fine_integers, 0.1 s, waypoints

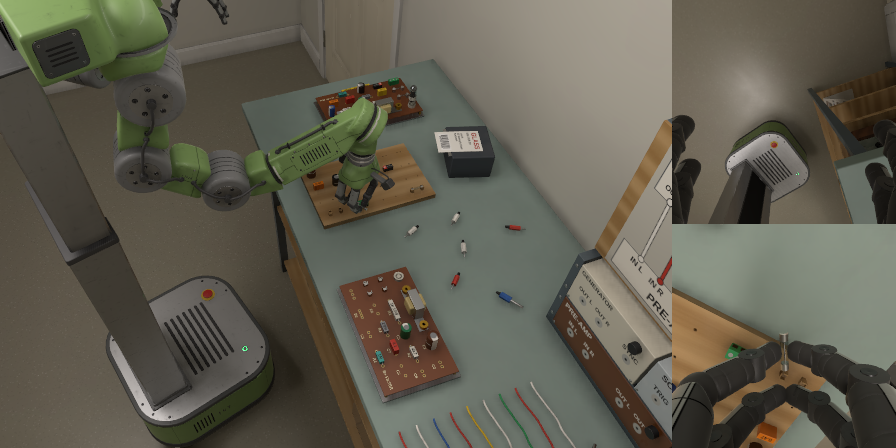R 435 -313 90, -1 7 -100, -97 -26 -1, 2, tips 18 -8 147, 18 10 147, -18 7 146, -18 -5 146. L 441 447 190, 0 0 -100, 80 -60 0, 126, tips 18 74 147, 18 -74 147, -18 -74 147, -18 74 147. Base. Camera -131 -1034 1124, 37 52 -77, 81 -58 -1
43528,-31296,9010,-24530,18798,840,231,1826,-835,14678,1842,996,14709,-1842,735,14603,-1842,-536,14637,44076,44705,19049,-28045,-14128,-18,12610,1842,7400,14657,1842,-7407,14654,-1842,-7407,14654,-1842,7407,14654,0,0,0

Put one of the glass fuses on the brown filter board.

37665,-42422,8886,-20402,22746,1131,0,1826,-433,14516,1842,470,14507,-1842,344,14436,-1842,-187,14481,44106,44762,19035,-28037,-14123,-21,12610,1842,7400,14657,1842,-7408,14653,-1842,-7408,14653,-1842,7407,14654,25,68,-2
